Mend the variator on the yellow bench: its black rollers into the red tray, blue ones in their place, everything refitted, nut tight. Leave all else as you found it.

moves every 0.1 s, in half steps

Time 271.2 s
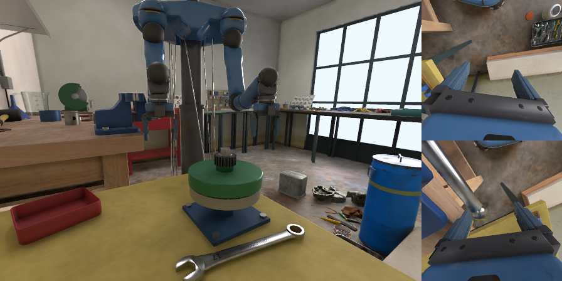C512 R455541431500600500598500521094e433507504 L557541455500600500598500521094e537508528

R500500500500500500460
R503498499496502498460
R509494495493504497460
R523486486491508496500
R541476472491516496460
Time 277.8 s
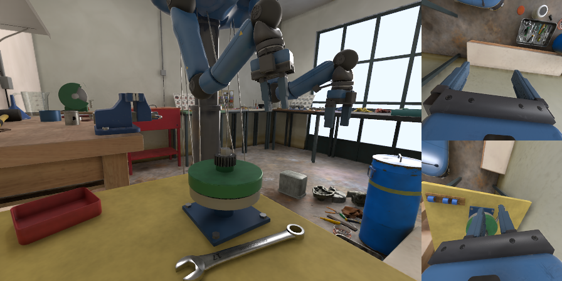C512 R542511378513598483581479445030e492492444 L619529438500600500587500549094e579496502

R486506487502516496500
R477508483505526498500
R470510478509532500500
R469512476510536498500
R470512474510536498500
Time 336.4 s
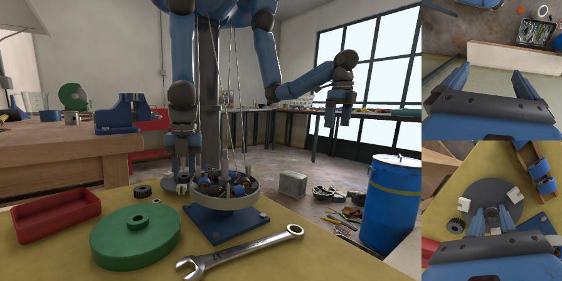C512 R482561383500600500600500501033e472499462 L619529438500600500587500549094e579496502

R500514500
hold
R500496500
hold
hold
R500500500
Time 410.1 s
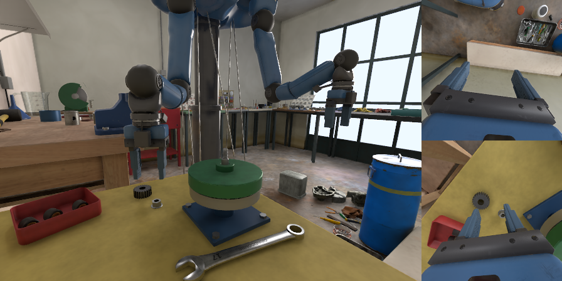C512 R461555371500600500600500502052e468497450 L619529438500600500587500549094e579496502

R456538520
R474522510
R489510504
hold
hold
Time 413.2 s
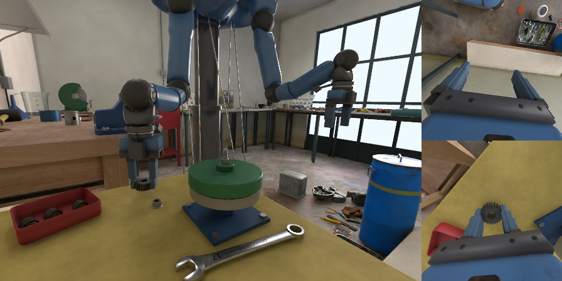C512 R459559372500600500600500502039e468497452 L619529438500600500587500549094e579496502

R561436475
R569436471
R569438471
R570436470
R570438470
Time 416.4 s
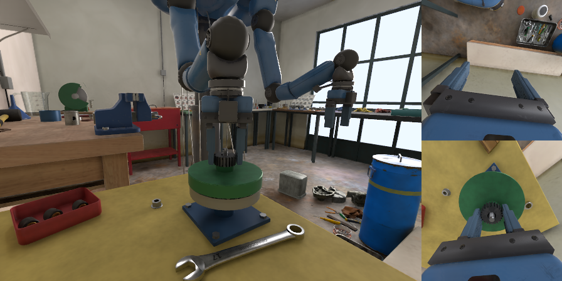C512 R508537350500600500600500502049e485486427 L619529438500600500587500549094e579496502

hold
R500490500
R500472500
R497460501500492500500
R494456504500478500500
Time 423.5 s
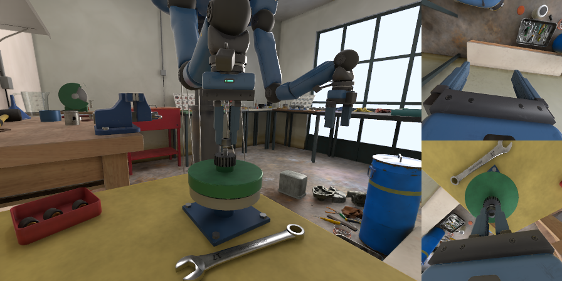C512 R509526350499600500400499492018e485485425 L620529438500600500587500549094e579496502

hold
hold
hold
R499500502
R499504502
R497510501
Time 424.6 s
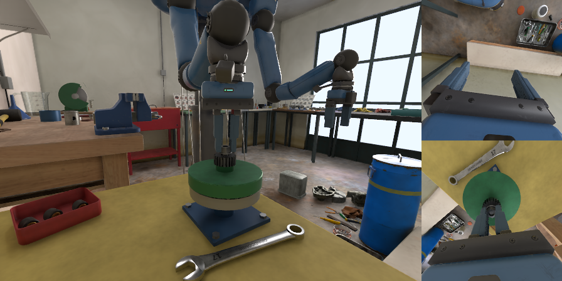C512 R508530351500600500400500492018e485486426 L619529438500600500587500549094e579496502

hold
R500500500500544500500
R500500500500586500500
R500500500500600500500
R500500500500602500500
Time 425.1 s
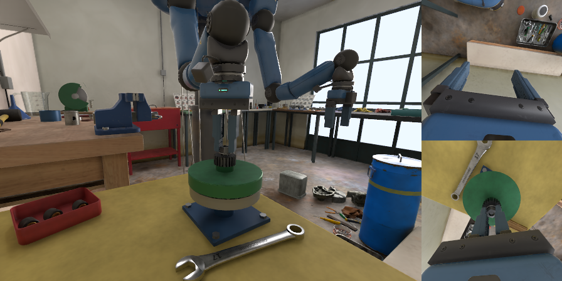C512 R508530351500600500409500542018e485486426 L619529438500600500587500549094e579496502

R500500500500602500500
R500500500500602500500
R500500500500602500500
R500500500500602500500
R498500499500602500500
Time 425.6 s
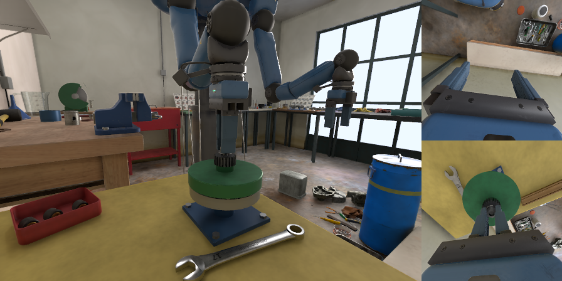C512 R509530351500600500483500599018e485485426 L619529438500600500587500549094e579496502

R498500499500602500500
R498500499500602500500
R498500499500602500500
R498500499500602500500
R498500499499604502500
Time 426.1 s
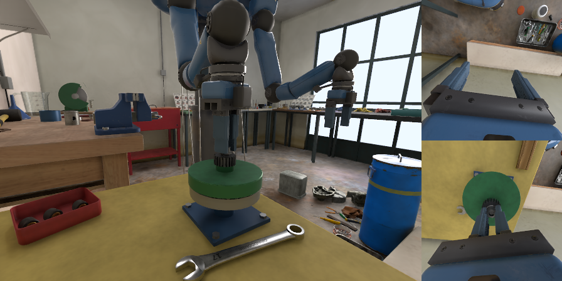C512 R508530351500600500572500569018e485485426 L620529438500600500587500549094e579496502

R498500499499602502500
R500500500500602500500
R500500500500602500500
R498500499499602502500
R497500501499602502500
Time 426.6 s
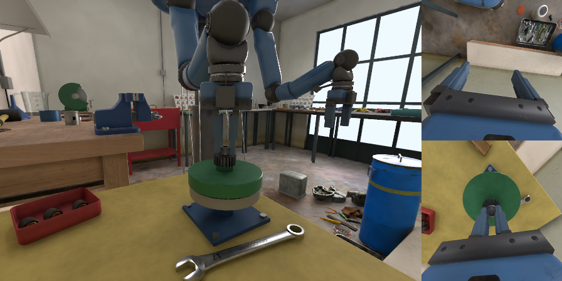C512 R508530350500600500598500479018e485485426 L619529438500600500587500549094e579496502

R499500502499602502500
R500500500499602502500
R500500500499604502500
R500500500499604502500
R500500500499602502500
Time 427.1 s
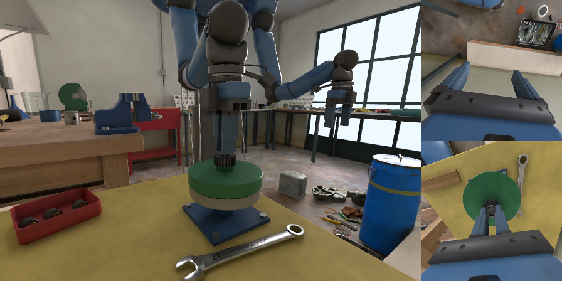C512 R508530351500600500537500407018e485485426 L619529438500600500587500549094e579496502

R500500500499602502500
R500500500499602502500
R500500500499602502500
R500500500499602502500
R500500500499602502500
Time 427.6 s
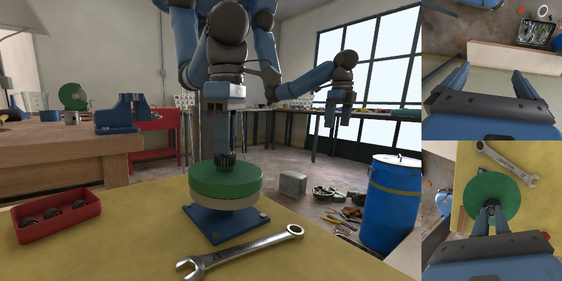C512 R508531351500600500445500417018e485486426 L619529438500600500587500549094e579496502

R500500500499594502500
R500500500499558502500
R500500500499522502500
hold
hold
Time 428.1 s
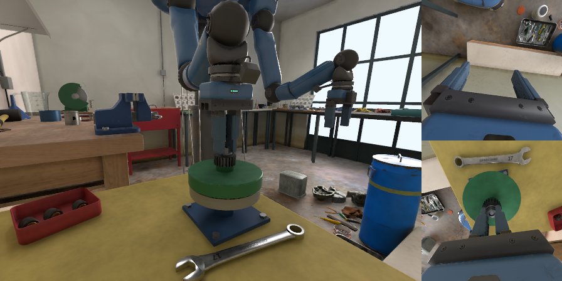C512 R508531351500600500413500450018e485486426 L619529438500600500587500549094e579496502

R500500500500500500514
hold
hold
hold
R500500500500492500500
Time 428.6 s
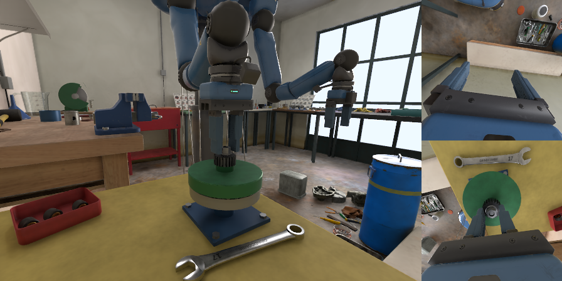C512 R508531351500600500414500450032e485486426 L619529438500600500587500549094e579496502

R500500500500454500500
R500498500500416500500
R500498500500398500500
R500500500500394500500
R500500500500394500500
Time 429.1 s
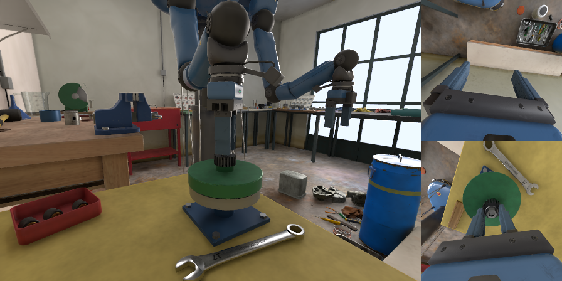C512 R508531351500600500479500402032e485486426 L619529438500600500587500549094e579496502

R499500502500394500500
R499498502500394500500
R500498500502394501500
R500500500502394501500
R500500500500396500500
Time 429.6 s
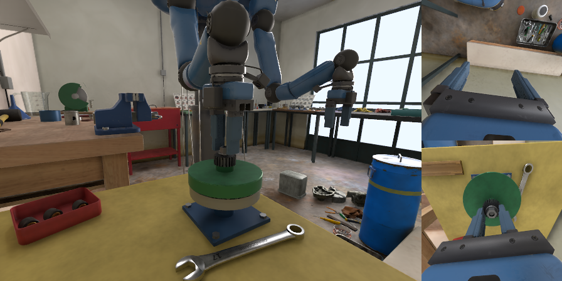C512 R508531351500600500572500430032e485485426 L619529438500600500587500549094e579496502

R500500500500396500500
R500498500500394500500
R500498500500394500500
R499500502500394500500
R499500502500394500500
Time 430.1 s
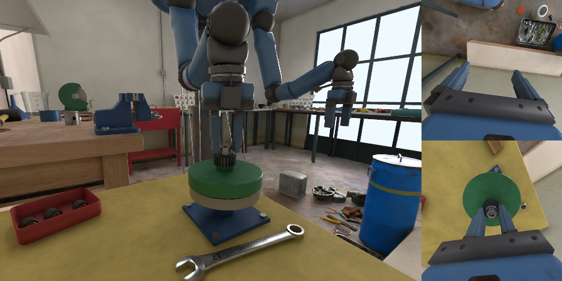C512 R508531351500600500597500523032e485486426 L619529438500600500587500549094e579496502

R500500500502394501500
R500500500502394501500
R500498500500396500500
R500498500500396500500
R500500500500394500500
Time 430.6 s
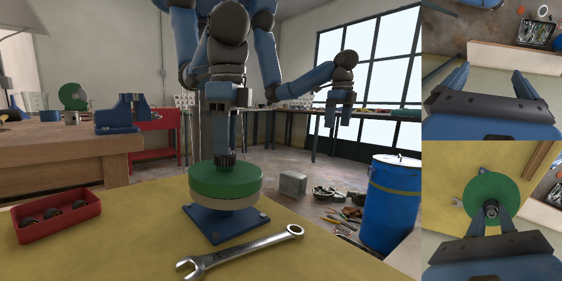C512 R508531351500600500533500594032e485485426 L619529438500600500587500549094e579496502

R500500500500394500500
R500500500500394500500
R500498500500394500500
R500498500500394500500
R500500500500394500500
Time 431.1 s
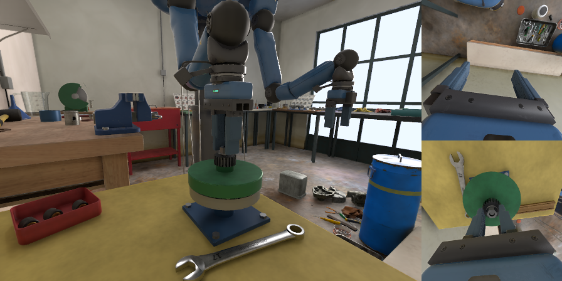C512 R508531351500600500437500578032e485485426 L619529438500600500587500549094e579496502

R499500502500402500500
R499498502500440500500
R500498500500480500500
hold
R500500500500500500468
hold
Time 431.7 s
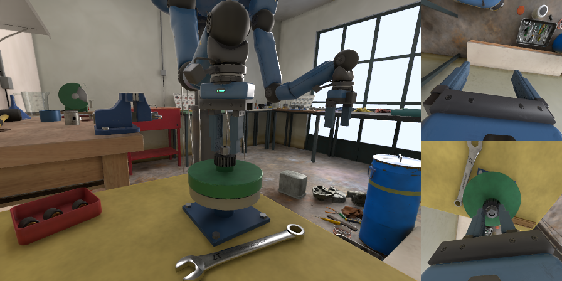C512 R508531351500600500413500550032e485485426 L619529438500600500587500549094e579496502

hold
hold
hold
hold
R500500500500508500500
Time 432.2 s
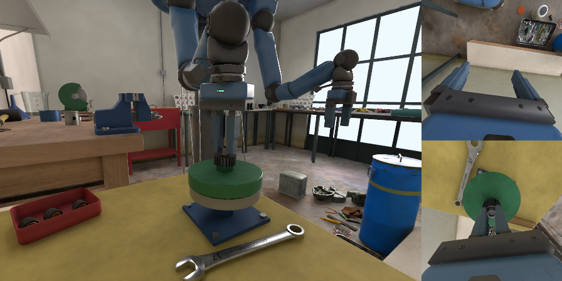C512 R508531351500600500414500551018e485485426 L619529438500600500587500549094e579496502

R500500500500544500500
R500500500500584500500
R500500500500602500500
R500500500500606500500
R500500500500606500500
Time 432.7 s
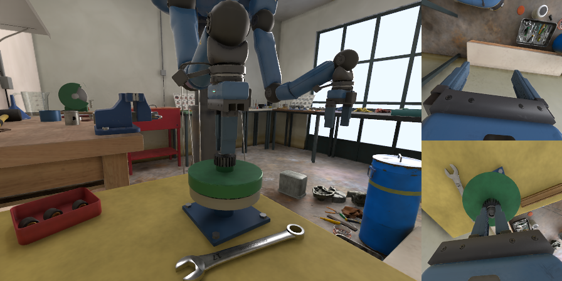C512 R508531351500600500479500598018e485485426 L619529438500600500587500549094e579496502

R500500500500604500500
R500500500500606500500
R500500500500606500500
R500500500499606502500
R500500500499606502500
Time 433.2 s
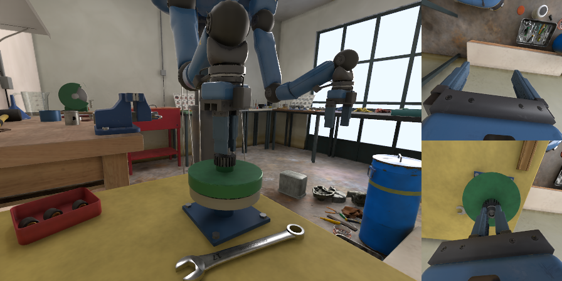C512 R508531351500600500571500570018e485485426 L619529438500600500587500549094e579496502

R500500500499606502500
R500500500499606502500
R500500500499606502500
R500500500499606502500
R500500500499604502500
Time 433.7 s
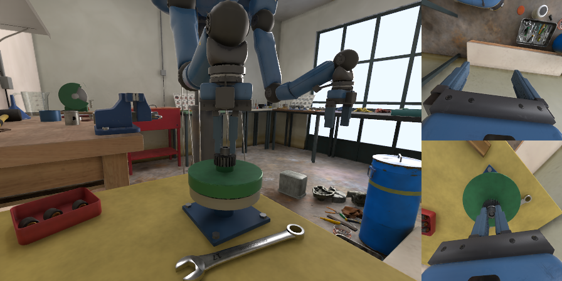C512 R508531351500600500597500477018e485485426 L619529438500600500587500549094e579496502

R500500500499606502500
R500500500499606502500
R500500500499606502500
R498500499499606502500
R498500499499606502500
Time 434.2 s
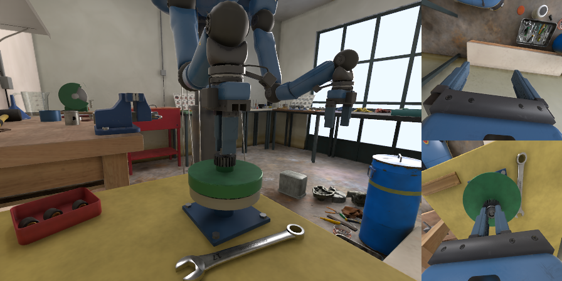C512 R508531351500600500533500405018e485486426 L619529438500600500587500549094e579496502

R500500500499606502500
R500500500499606502500
R500500500500604500500
R500500500500606500500
R500500500502606501500
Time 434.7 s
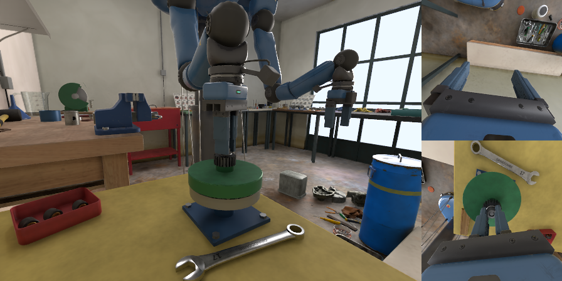C512 R508531351500600500437500422018e485486426 L619529438500600500587500549094e579496502

R500500500500598500500
R500500500500560500500
R500500500502520501500
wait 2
R500500500500500500514
hold
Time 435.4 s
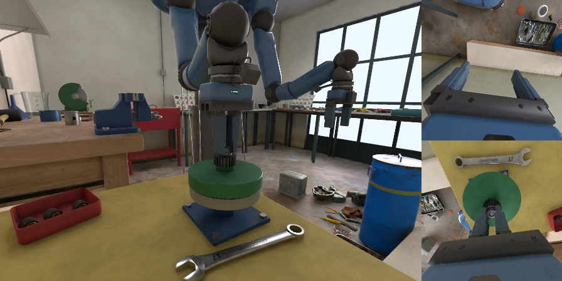C512 R508531351500600499414500450018e485486426 L619529438500600500587500549094e579496502

hold
hold
hold
hold
R499498502500494500500
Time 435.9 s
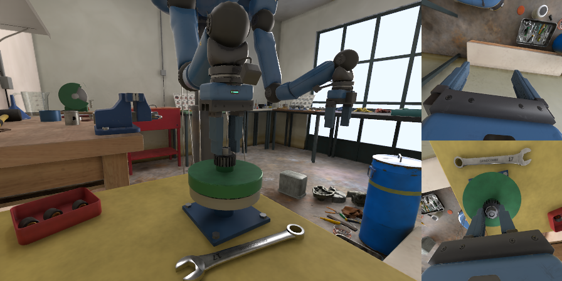C512 R508531351500600500414500450032e485486426 L619529438500600500587500549094e579496502

R499498502500456500500
R500500500502416501500
R500500500502398501500
R500500500500394500500
R500500500500394500500
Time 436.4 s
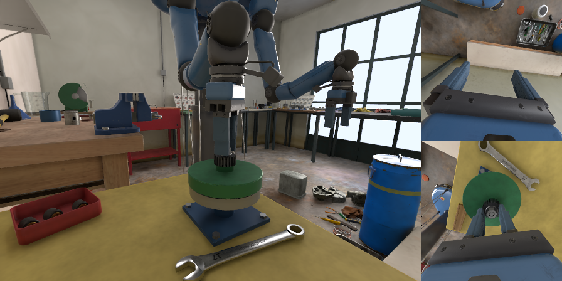C512 R508531351500600500469500405032e485485426 L619529438500600500587500549094e579496502

R500498500500394500500
R499498502500394500500
R499500502500394500500
R500500500500394500500
R500500500500394500500
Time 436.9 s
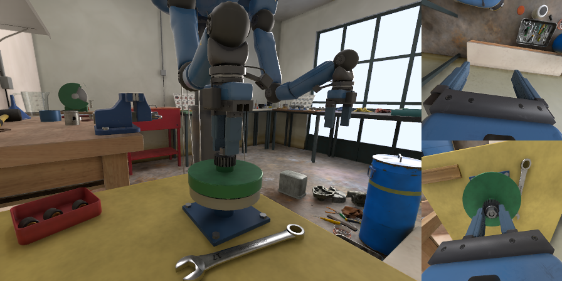C512 R508531351500600500564500423032e485486426 L619529438500600500587500549094e579496502

R500500500502394501500
R500498500502396501500
R500498500500396500500
R500500500500394500500
R499500502500394500500
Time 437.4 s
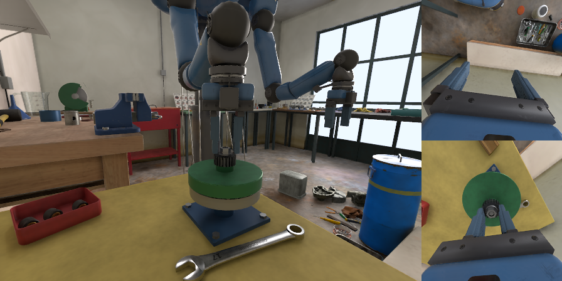C512 R508531351500600500600500503032e485486426 L619529438500600500587500549094e579496502

R499498502500394500500
R498500499502394501500
R500500500502396501500
R500500500500394500500
R500500500500394500500
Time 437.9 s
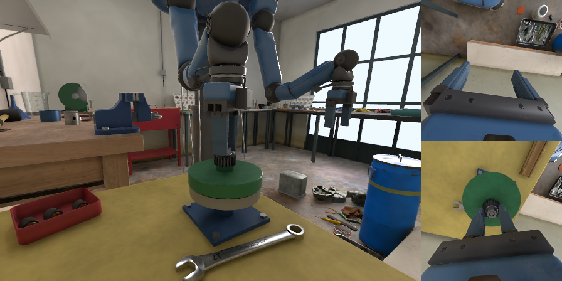C512 R508531351500600500542500591032e485485426 L619529438500600500587500549094e579496502

R500498500500394500500
R499498502500394500500
R499500502500396500500
R500500500500396500500
R500500500500394500500
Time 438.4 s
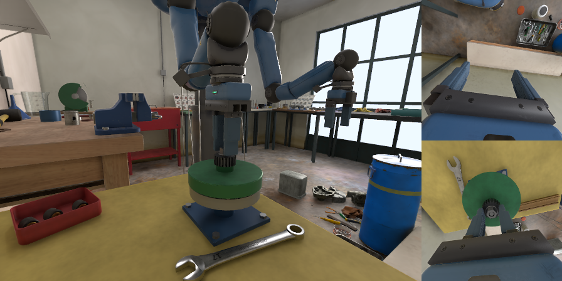C512 R508531351500600500446500584032e485486426 L619529438500600500587500549094e579496502

R500498500500402500500
R500498500500438500500
hold
hold
R500500500500500500468
hold
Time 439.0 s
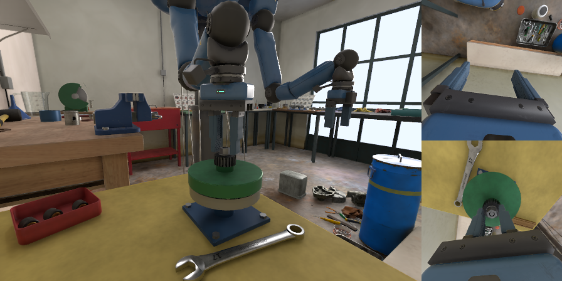C512 R508531351500600500413500550032e485486426 L619529438500600500587500549094e579496502

hold
hold
hold
hold
R500500500500508500500
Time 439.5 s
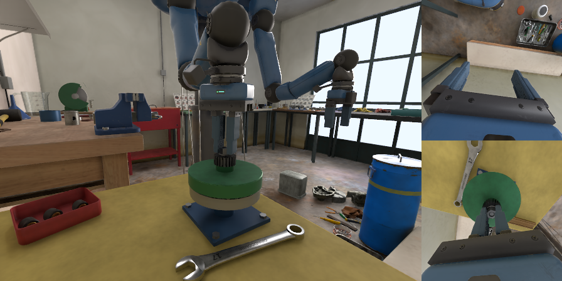C512 R508531351500600500413500550018e485485426 L619529438500600500587500549094e579496502

R500500500500542500500
R500500500500580500500
R500500500500596500500
R500500500500600500500
R500500500500600500500
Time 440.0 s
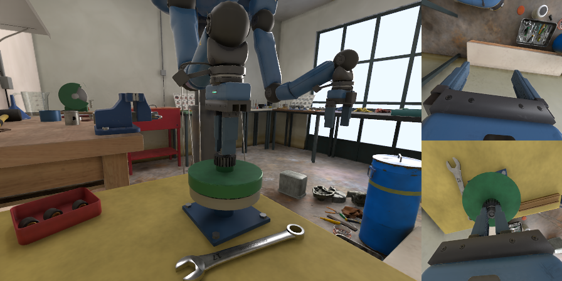C512 R508531351500600500465500594018e485485426 L619529438500600500587500549094e579496502

R500500500500600500500
R500500500500600500500
R500500500500600500500
R500500500499600502500
R500500500499600502500
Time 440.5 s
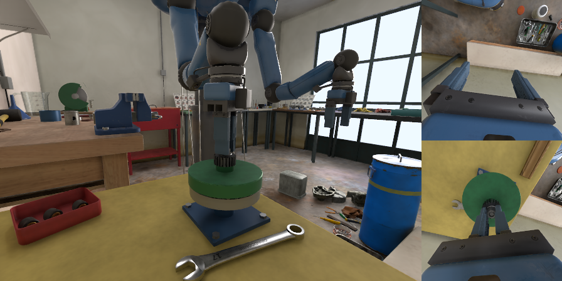C512 R508531351500600500556500583018e485485426 L619529438500600500587500549094e579496502

R501500498499600502500
R501500498499600502500
R501500498499600502500
R501500498499600502500
R501500498499600502500
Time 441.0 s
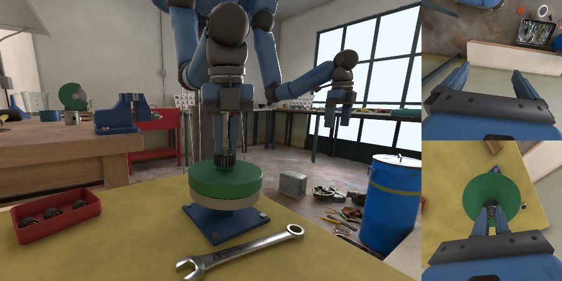C512 R508531351500600500600500502018e485485426 L619529438500600500587500549094e579496502

R499500497499600502500
R498500499499600502500
R498500499499600502500
R498500499499600502500
R498500499499600502500
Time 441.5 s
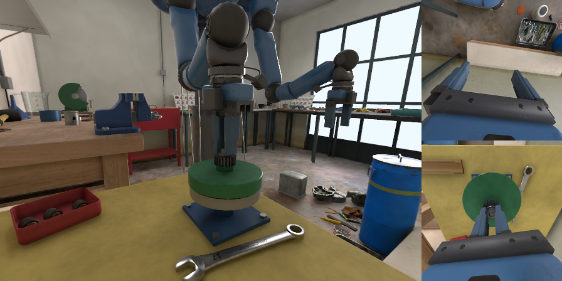C512 R508531351500600500560500420018e485486426 L620529438500600500587500549094e579496502

R498500499499600502500
R498500499499598502500
R498500499499586502500
R498500499500576500500
R498500499502570501500
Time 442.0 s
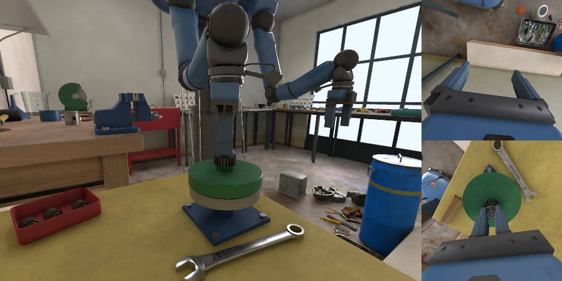C512 R508531351500600500479500402018e485486426 L620529438500600500587500549094e579496502

R498500499502568501500
R498500499500568500500
R498500499500570500500
R500500500500570500500
R500500500500564500500
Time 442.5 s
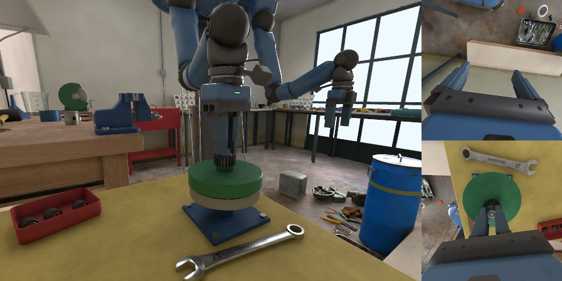C512 R508531351500600500423500436018e485486426 L620529438500600500587500549094e579496502

R499500502500538500500
R499500502500512500500
hold
hold
R499500502500500500514
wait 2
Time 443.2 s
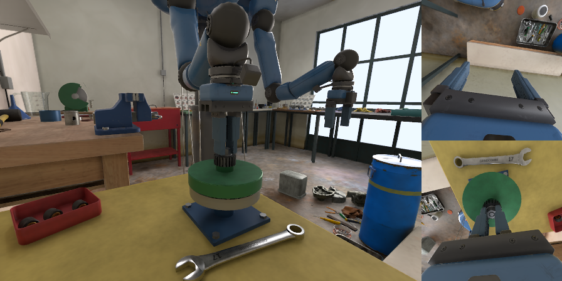C512 R508531351500600500414500450018e485486426 L619529438500600500587500549094e579496502

hold
hold
hold
R501498498500476500500
R501498498500434500500
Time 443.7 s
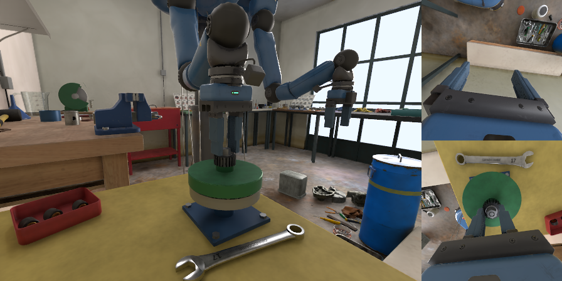C512 R508531351500600500422500438032e485486426 L619529438500600500587500549094e579496502

R500498500500406500500
R499500502502396501500
R499500502502394501500
R500500500500394500500
R500500500500394500500
